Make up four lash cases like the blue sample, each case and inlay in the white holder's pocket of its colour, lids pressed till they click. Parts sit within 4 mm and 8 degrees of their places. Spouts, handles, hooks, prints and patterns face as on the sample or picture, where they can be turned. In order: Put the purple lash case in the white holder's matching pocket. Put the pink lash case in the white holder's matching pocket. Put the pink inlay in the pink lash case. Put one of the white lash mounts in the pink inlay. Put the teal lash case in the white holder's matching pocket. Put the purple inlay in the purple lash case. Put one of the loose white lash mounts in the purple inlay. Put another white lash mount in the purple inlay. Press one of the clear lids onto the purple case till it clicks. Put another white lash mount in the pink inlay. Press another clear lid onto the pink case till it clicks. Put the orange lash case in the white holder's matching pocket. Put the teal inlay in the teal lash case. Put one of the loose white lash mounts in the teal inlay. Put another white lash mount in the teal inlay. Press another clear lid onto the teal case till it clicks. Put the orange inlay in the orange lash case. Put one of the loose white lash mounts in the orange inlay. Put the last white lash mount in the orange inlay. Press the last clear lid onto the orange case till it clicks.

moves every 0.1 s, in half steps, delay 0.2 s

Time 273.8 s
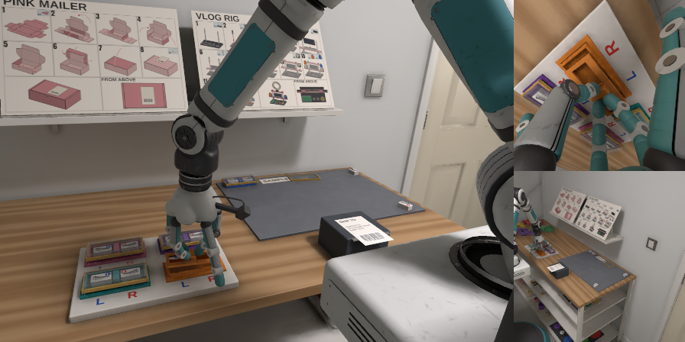C520 R473597397492599508406495466011t500487647i602467638m508511647r491511647l398467638e542462360

hold
R500506502
R499512504500498502500
R498514502
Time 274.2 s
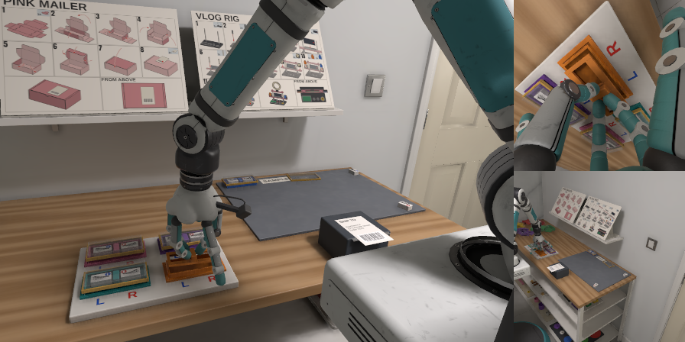C520 R473597398492599508406495466011t500487647i602467638m508511647r491511647l398467638e542462361

R502510500
R506504501
R511500502502500500500
R508502500503500495500
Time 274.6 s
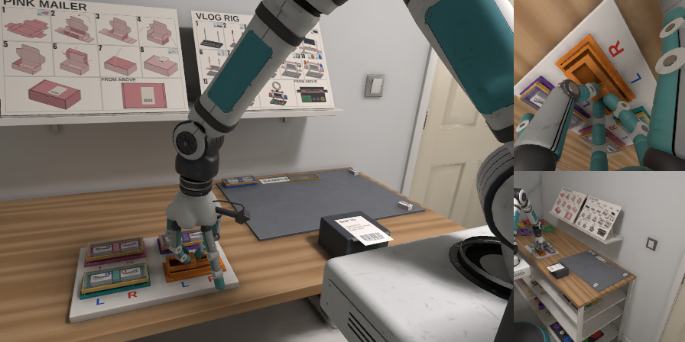C520 R472600398491599508406495465011t500487647i602467638m508511647r491511647l398467638e540463362

R503504497504500491500
R501502494502500491500
R504500491
R505502495493500497500
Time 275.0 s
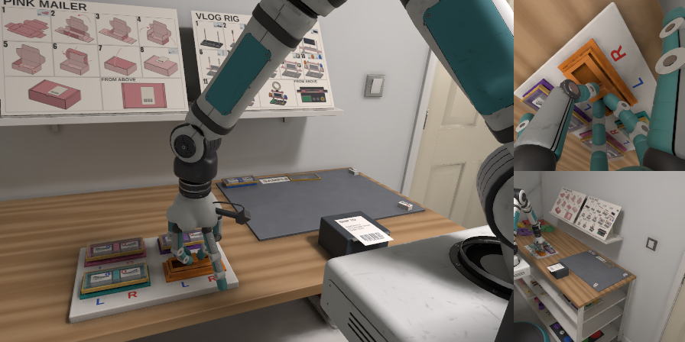C520 R473601398495599510406499465011t500487647i602467638m508511647r491511646l398467638e539464362

R502506500487500495500
R499506504485500495500
R497506505489500496500m501496498r501499499
R500502502494500499500
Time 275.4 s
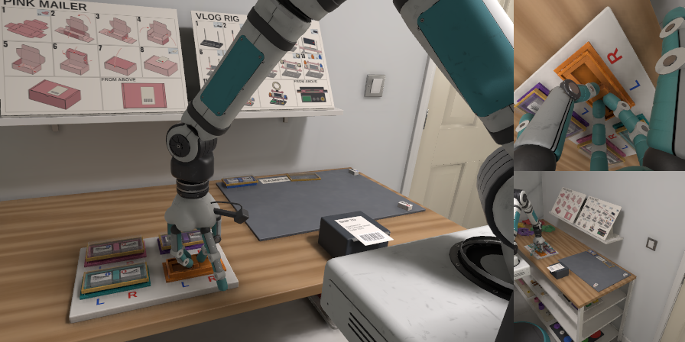C520 R473602398499600504406501465011t500487647i602467638m508511647r491511647l398467638e538465363

hold
hold
hold
R502502500t500502499m500498499r500499500
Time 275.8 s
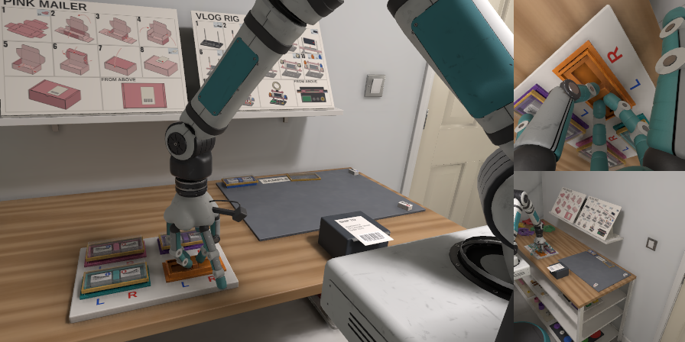C520 R473603398500600501406500465012t500487647i602467638m508511647r492512646l397466637e536467365

Rt500499500m500500501r500499500l499500500
R502502502m500501500r500501500l501500500
Rm501501500r499501500l501500500
Rt500499500l499500499
Rm502501500r498502500l500500501
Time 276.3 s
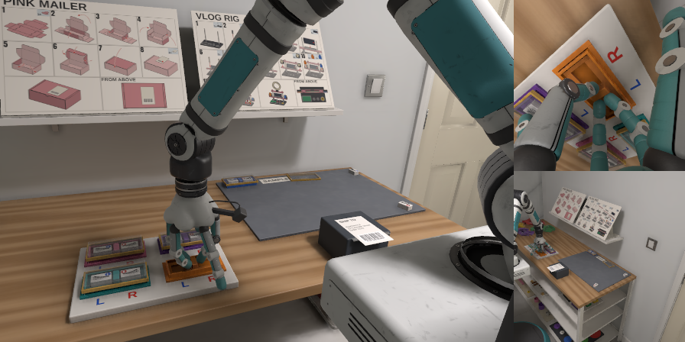C520 R473603398500600501406500465013t500485647i602467638m508512647r492512646l397466637e536467365

Rt500495500i501500499m503504500r497504500
Rt500494500i506498496m503505500r496505500l496499497
Rt500495499i508497494r498503500l493498494
Ri508497493l492498493
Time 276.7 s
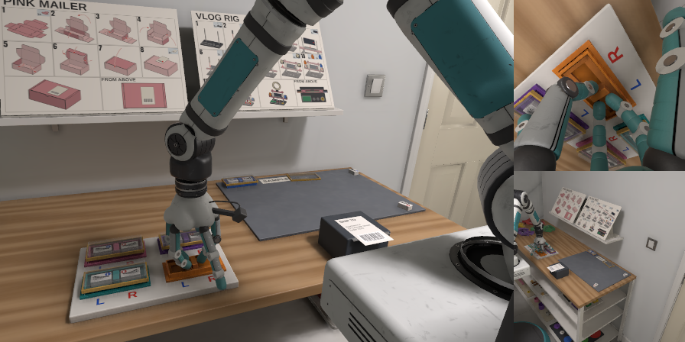C520 R473603398500600501406500465020t500482647i602467638m511514647r489515646l396466637e536467365

R502492500i505498495m501501500l492498493
R502476500t500496500i504499496m503504500r498503500l496499496
R504454501500500500500t500493500i502499498m505507500r495506500l499500499
R511428504t500490500m506508500r494509500
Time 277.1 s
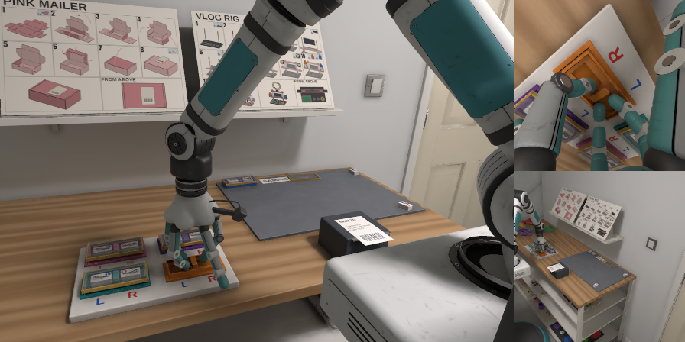C520 R473602398500600500406500465026t500479646i608465633m512517647r488517646l387463629e536467365

R530418514500498500500t500489500i503499498m507509500r493510500
R562428534i504499496
R591450552500496500500m503504500
R605474561500494498500
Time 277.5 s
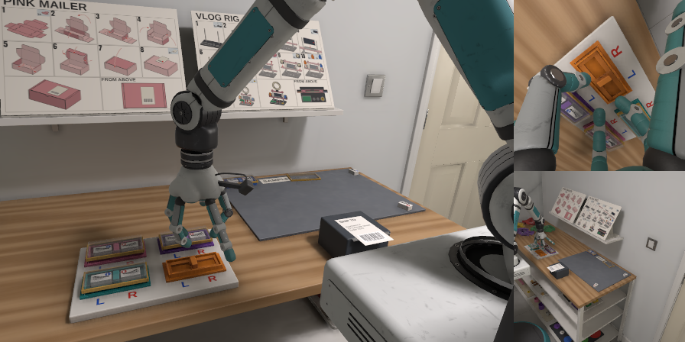C520 R477588401499600500407500464049t500467646i609464632m519526647r481526646l387464629e544461362

R608490563500494498500
R608498563500494500500i501500499
R610498564500494500500
R610498564502494498500
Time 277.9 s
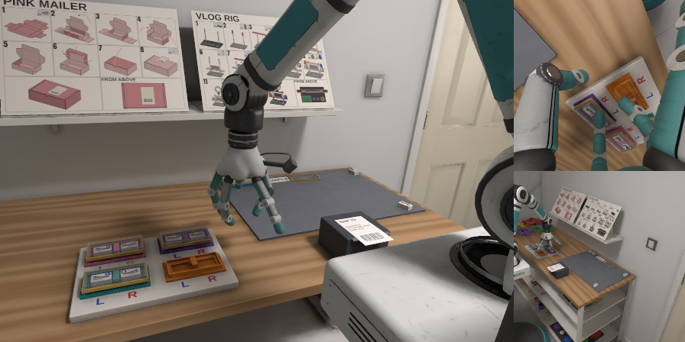C520 R499583414500600500408499461055t500465646i612463629m521529647r479529646l387464629e557455362

R610500564502494498500
R610500564502494500500
R610500564502494500500
R610498564502494498500
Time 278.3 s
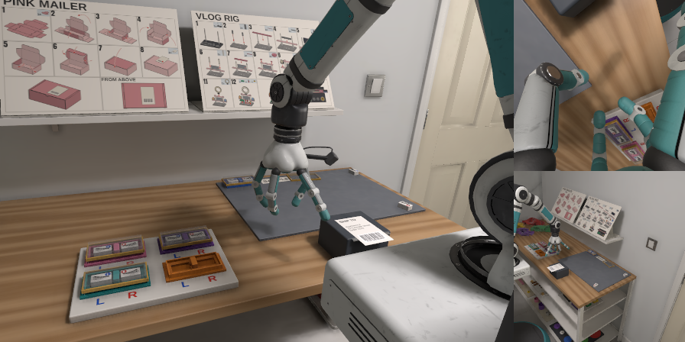C520 R522583428499600500410499456055t500465646i613463629m521529647r479529646l387464629e566453365

R610498564502494498500
R610498564502494498500
R610500564500494498500
R610500564500494500500
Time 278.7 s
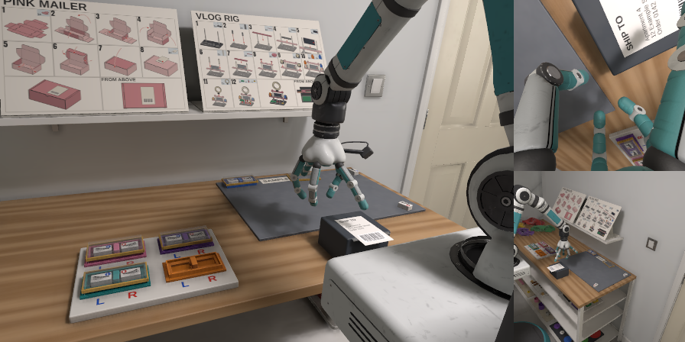C520 R546583442499600500412499452055t500465646i613463629m521529647r479529646l387464629e573454369

R610498566502494500500
R610498564502494498500
R608500565502494498500
R608500565
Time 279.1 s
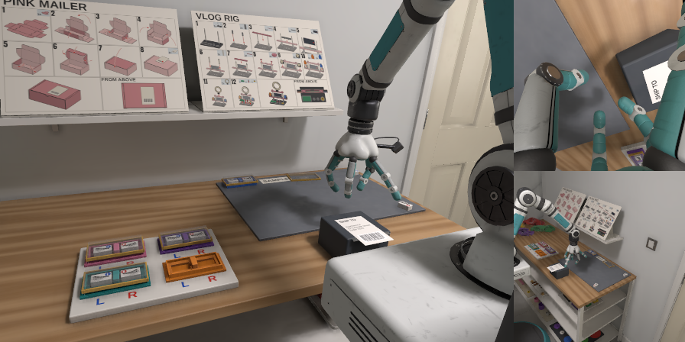C520 R569583456499600500414499448055t500465646i613463629m521529647r479529646l387464629e579456376

R610498564502496500500
R608498565502494500500
R608502563500494498500
R608510563500494498500
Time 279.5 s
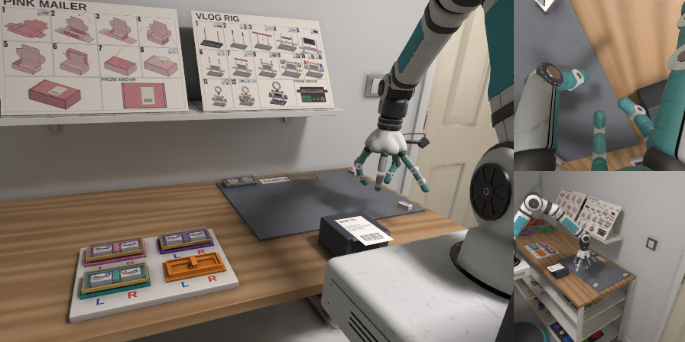C520 R592583470499600500416499445055t500465646i613463629m521529647r479529646l387464629e587461385

R601524558502494500500
R582550548502496500500
R558568532
R528568516502498498500
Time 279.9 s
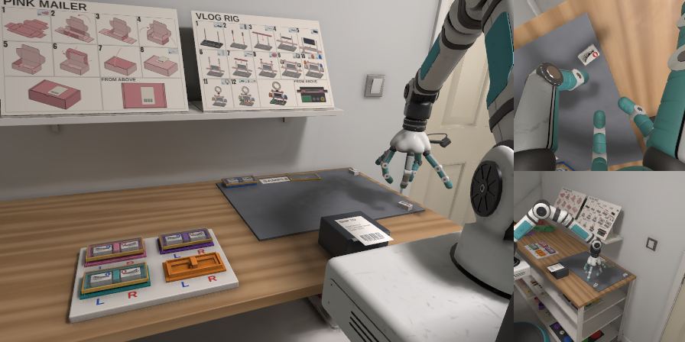C520 R614587483499600500419499442055t500465646i613463629m521529647r479529646l387464629e596469396

R507548503
R497522497
R497504497
hold
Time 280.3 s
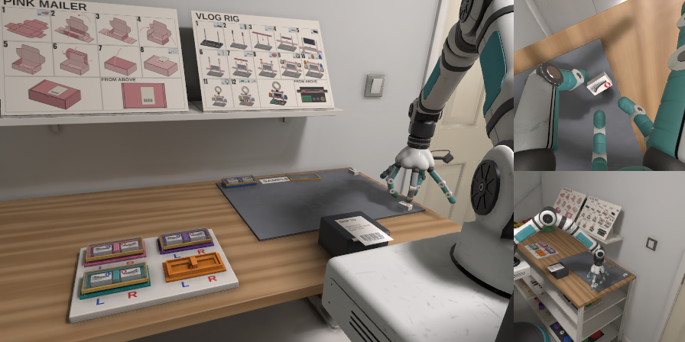C520 R620600486500600500420500441055t500465646i613463629m521529647r479529646l387464629e601478404

hold
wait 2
R497498497
hold
hold
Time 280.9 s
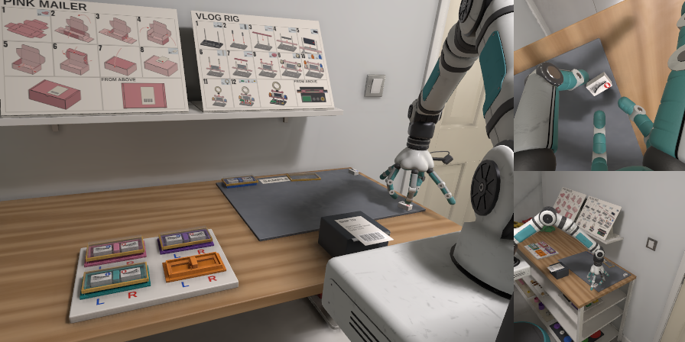C520 R620600486500600500420500441055t500465646i613463629m521529647r479529646l387464629e601479405

hold
R500516498t500502500m498498500r501498500
R500532500500502500500t500506500m496495500r503495500
R500530500t500509500m494492500r505493500
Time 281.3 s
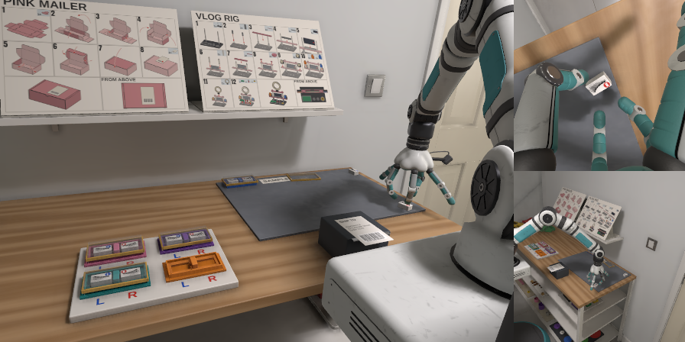C520 R620600486500600500420500441055t500465646i613463629m521529647r479529646l387464629e601478405

R500518498t500511500m493491500r506491500
Rt500511500m493491500r507491500
Rt500511500m493490500r507491500
Rt500510500m495493500r507490500
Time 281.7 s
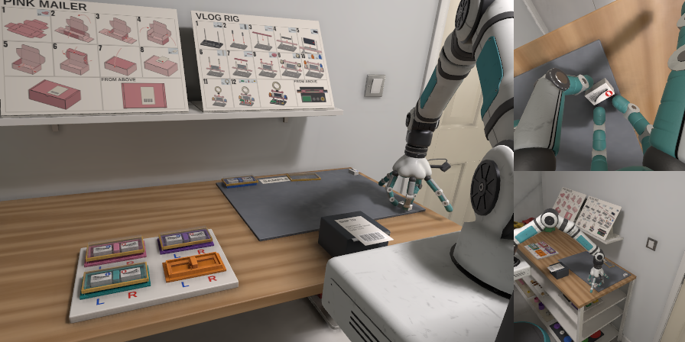C520 R620606486500600500419500441035t500475647i613463629m515521647r484521647l387464629e601481407

Rt500503500m496495499r503496500
Rt500503498i499500501m498497498r501498498l501500501
Rt500504497i497501503m498496497r501498497l505501504
Ri496501504l506502505
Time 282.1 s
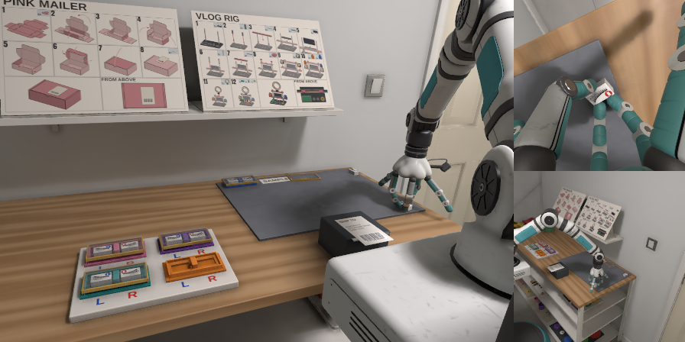C520 R620606486500600500419500441022t500481648i613463629m511516648r489516648l387464629e601481407

Ri495502505l506502505
R500490498i494502505r500497499l505502504
R500472498m499496498l505501504
R495448495500502500500
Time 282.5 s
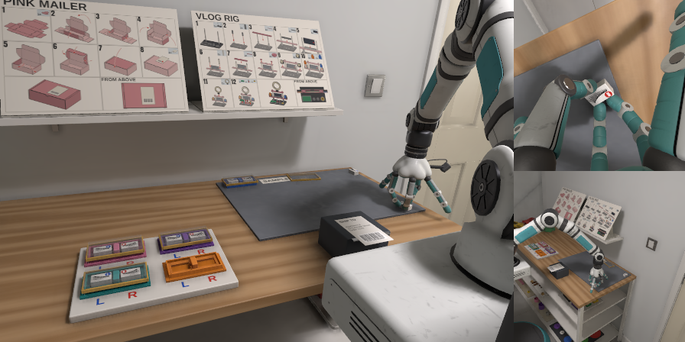C520 R620606486500600500419500441022t500481647i609465633m511515647r489516647l393465634e601481407

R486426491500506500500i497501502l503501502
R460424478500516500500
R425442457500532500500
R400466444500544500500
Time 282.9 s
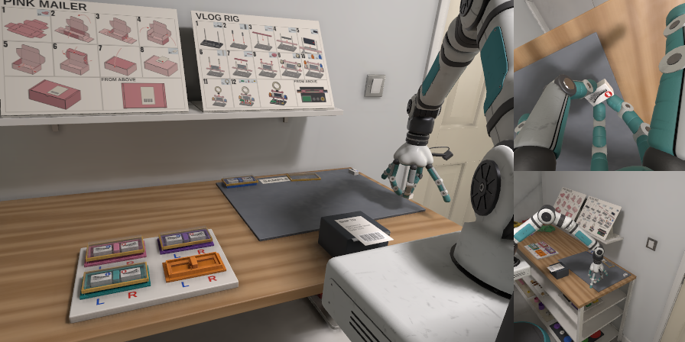C520 R618594485500600500417500444022t500481647i604466637m510515647r488516647l398467638e600476403

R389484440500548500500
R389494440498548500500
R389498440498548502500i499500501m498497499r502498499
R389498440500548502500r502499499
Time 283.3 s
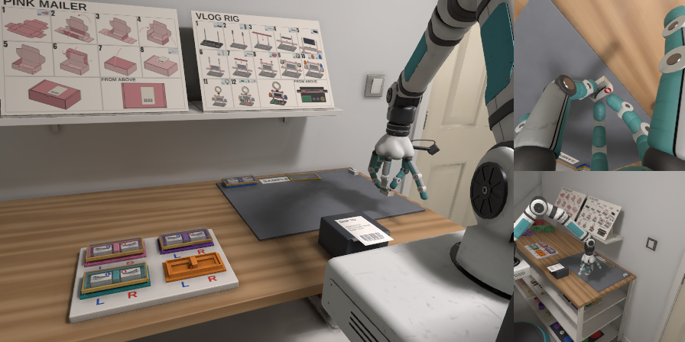C520 R596588474501600500404501473019t500484646i603467637m510513646r489515646l398467638e591466393

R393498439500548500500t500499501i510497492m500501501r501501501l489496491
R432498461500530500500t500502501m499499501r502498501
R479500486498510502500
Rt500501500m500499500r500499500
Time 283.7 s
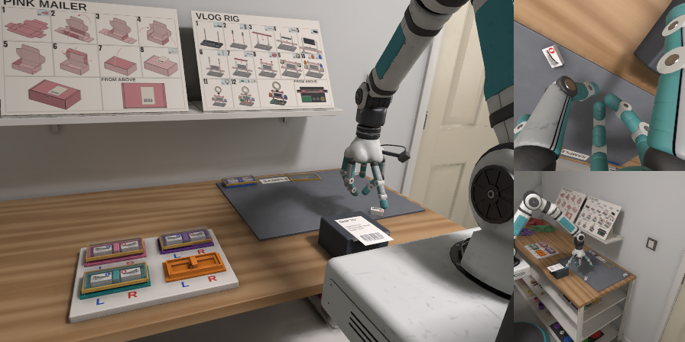C520 R573588461501600500400501507016t500485646i607465634m509512646r490514646l393465634e582460384

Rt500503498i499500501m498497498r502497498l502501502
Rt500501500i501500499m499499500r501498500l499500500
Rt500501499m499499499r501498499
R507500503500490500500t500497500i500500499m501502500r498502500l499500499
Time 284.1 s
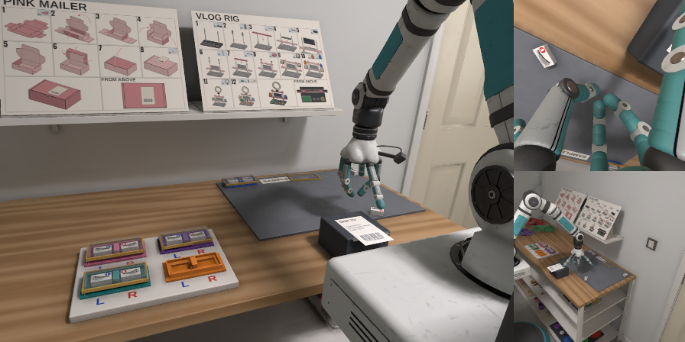C520 R572588461500600500400500509010t500488645i612464630m508510646r492512646l389464630e581460384

R516502507500474500500t500487501i502499498m507510501r493510501
R530504514500456500500t500479501i503499497m512517501r488516501
R539506520500442500500t500481501m512516501r489515501l499500499
R544508523500432500500i502499498
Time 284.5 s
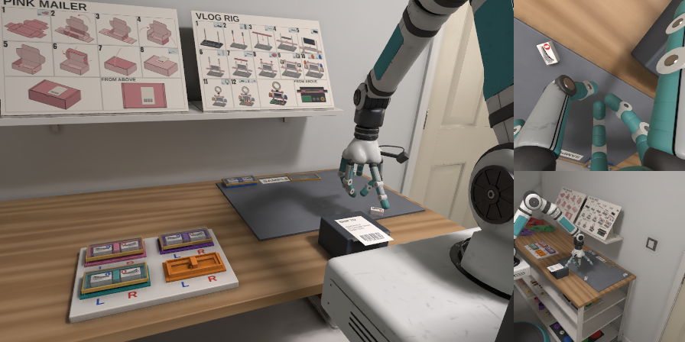C520 R574589462500600500400500495023t500480646i610464632m511515646r488516646l388464630e581460384

R546508523502426500500i502499498
R548508524502424500500
R546510525500424500500i501500499
R546516523500428500500
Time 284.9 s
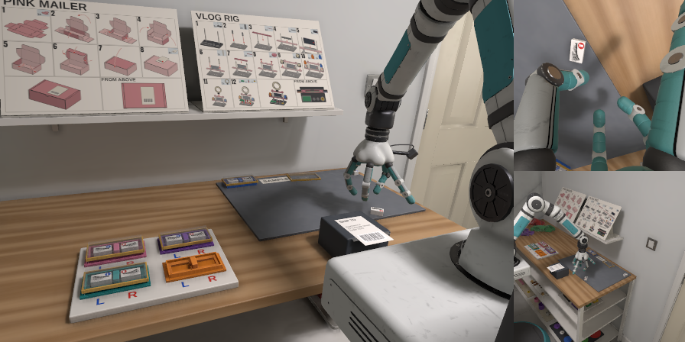C520 R584591467500600500415500447054t500465647i613463629m521528647r479528647l387464629e584463388

R544520523502432500500
R534528517502446500500
R521538510500466500500
R509530502500484500500
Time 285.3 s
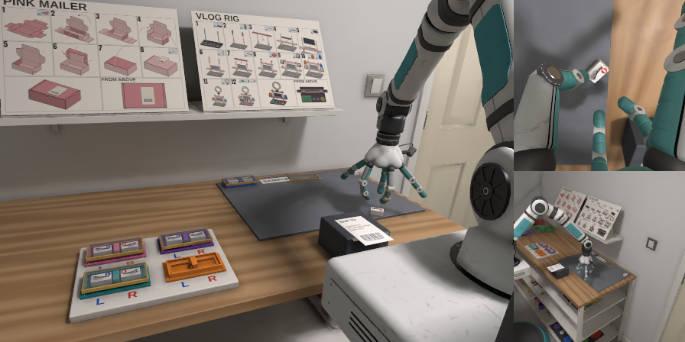C520 R593595473500600500453500412054t500465647i613464629m521528647r479528647l387464629e588466394

hold
hold
R500498498
Rt500501500m499499500r501499500
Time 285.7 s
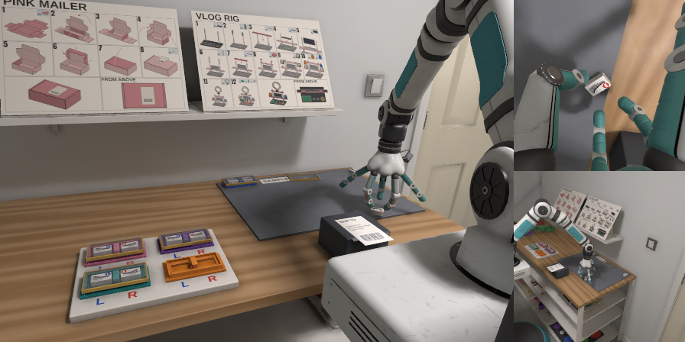C520 R595600474500600500463500407054t500465647i613464629m521528647r479528647l387464629e590470397

R498512500t500504500m497496500r503496500
R498528500t500508500m495494500r505493500
R498532500t500510500m494492500r506491500
R498522498t500511500m493491500r507491500
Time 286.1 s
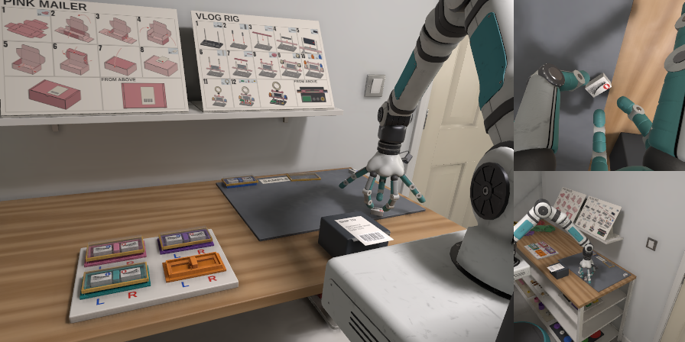C520 R594602474500600500463500407049t500467647i613464629m519526647r481526647l387464629e589470398

R500510498t500511500m493490500r507490500
Rt500511500m493490499r506493499
Rt500505500m496495499r504495499
Rt500502498i499500501m498497498r502497498l501500501
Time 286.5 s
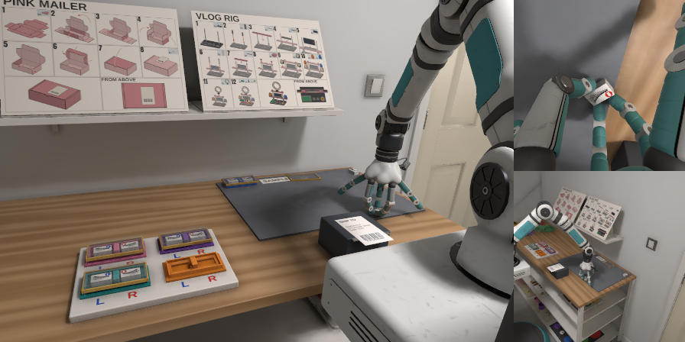C520 R594606474500600500463500407024t500480647i613464629m512517648r488516648l387464629e589473401

Rt500504496i496501503m498496497r502495497l503501503
Rt500504497i495501504l505501504
Ri495502505m499498499r501497499l506502505
R500486498i494502504l506502505
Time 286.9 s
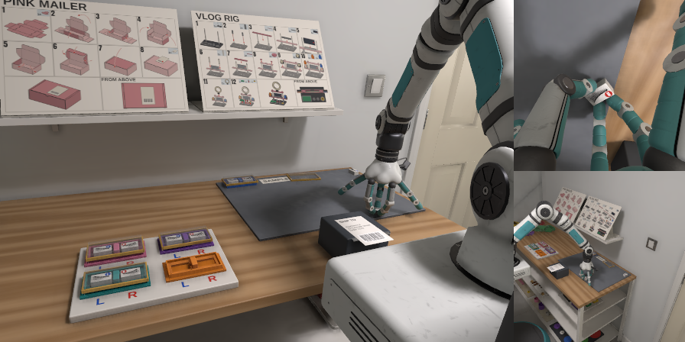C520 R594606474500600500463500407021t500480647i611464631m511515647r489515647l389464630e589473401

R500468498i494502505r501497499
R494442493500504500500i496501503m500497498l504501503
R485422489500512500500i497501502l504501503
R456426475500532500500
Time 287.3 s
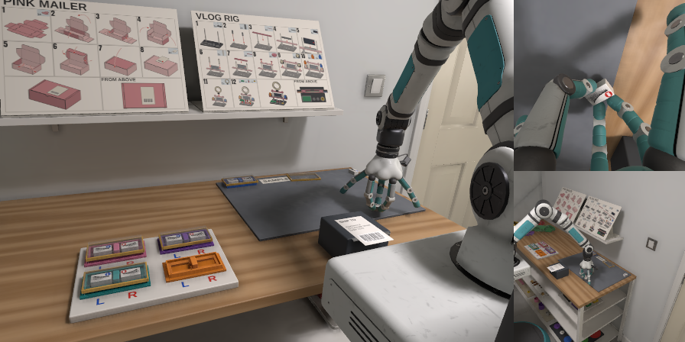C520 R594602474500600500462500407022t500480647i604466636m511515647r489515647l395466636e589471399

R420448454500558500500
R398472442500572500500
R391488440500578500500
R393498439500578500500
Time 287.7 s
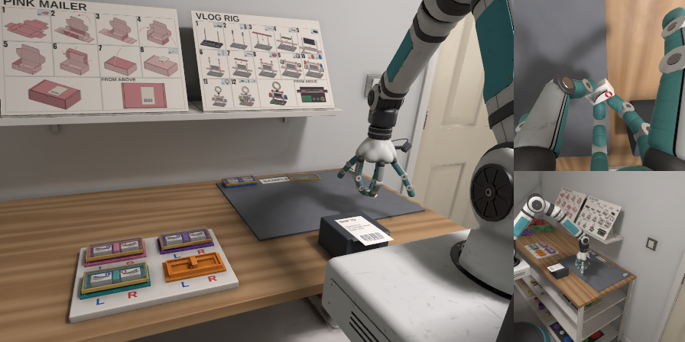C520 R582589467500600500436500423022t500480647i601467638m511515646r489515647l398467638e585463389

R397498440498576502500
R399498442498576502500m500497500r500496498
R398498442500576502500
R398500442500576502500
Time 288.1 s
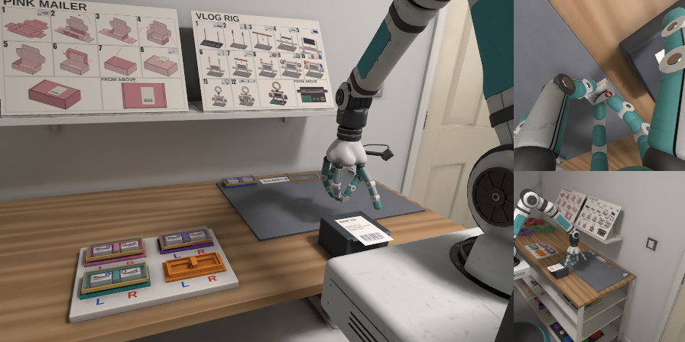C520 R558588455500600500405501470022t500480647i601467638m511515646r489515647l398467638e577458381

R398498442498576502500
R399500442498576502500
R400498444500576502500
R398498444500576502500
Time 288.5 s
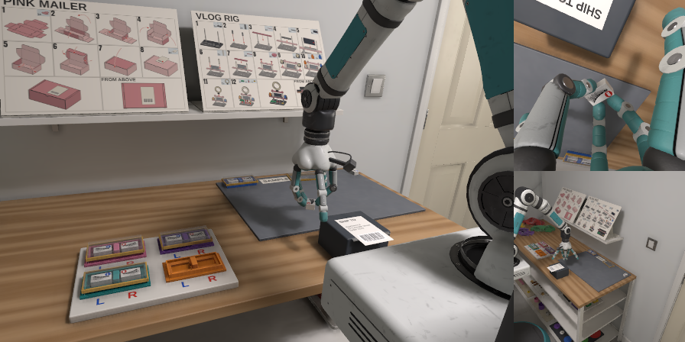C520 R536588442501600500403500525022t500480647i601467638m511515647r489515647l398467638e569457375

R398498442498574502500
R399498440498572502500
R398498436498566502500
R398498428500556502500
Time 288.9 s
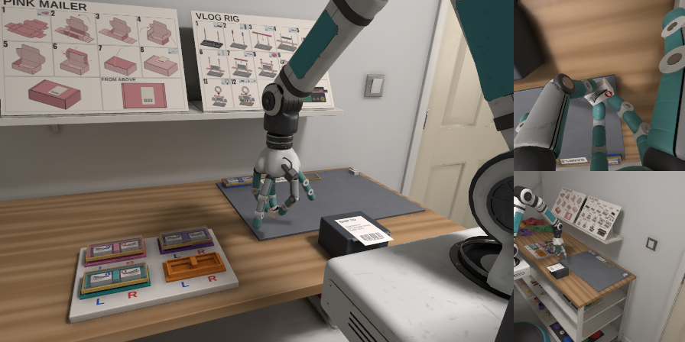C520 R513588430501600500431500572022t500480647i601467638m511515647r489515647l398467638e561457371

R403498421500540502500
R410502415498524502500
R420514415498512502500
R437528426
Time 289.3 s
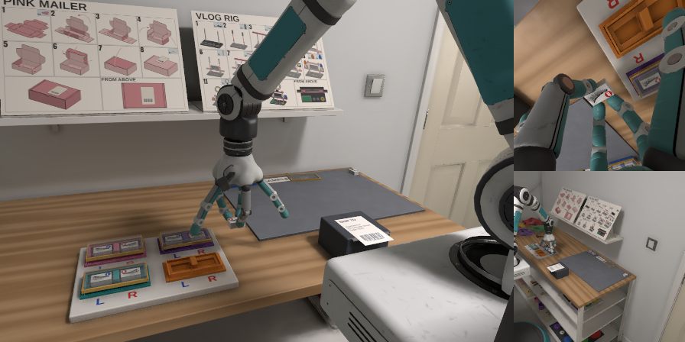C520 R492588414500600501461499592022t500480647i601467638m511515647r489515647l398467638e553458366

R464542455
R486544483
R499526496
hold
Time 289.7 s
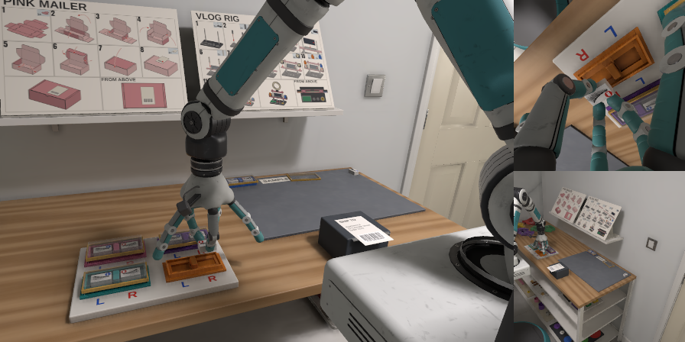C520 R480595401500600501464500593022t500480647i601467638m511515647r489515647l398467638e544461363

hold
hold
hold
hold
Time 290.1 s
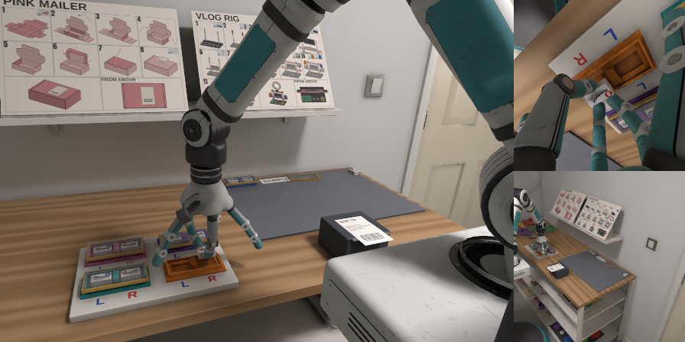C520 R480597401500600500464500593022t500480647i601467638m511515647r489515647l398467638e542463364

R504500501
hold
R504498499
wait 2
R502500498500496500500
R502504498500494500500
R502510498
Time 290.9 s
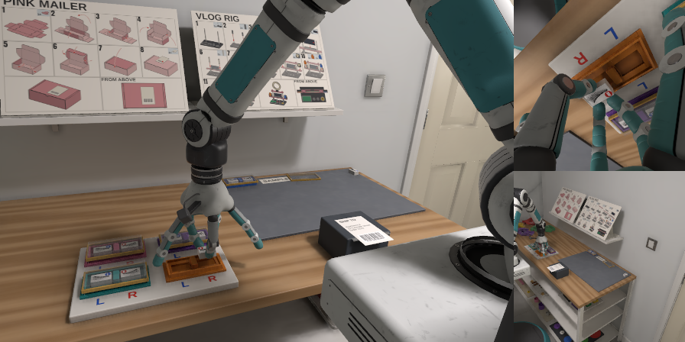C520 R480598402500600500464500593022t500480647i601467638m511515647r489515647l398467638e542463364

R502512500
R502510500
R502506500
R504504499
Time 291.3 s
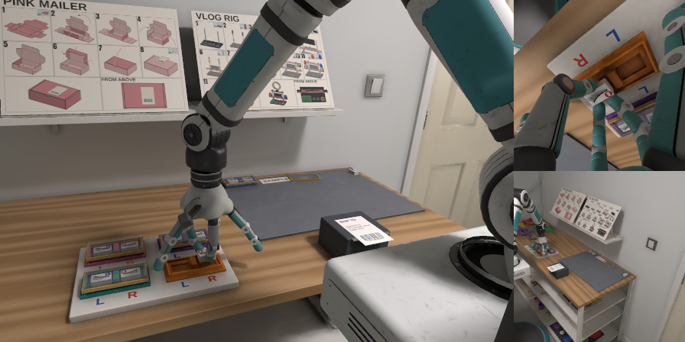C520 R480600401500600500462500592022t500480647i601467638m511515647r489515647l398467638e541464365

R504502499
hold
hold
R502498498
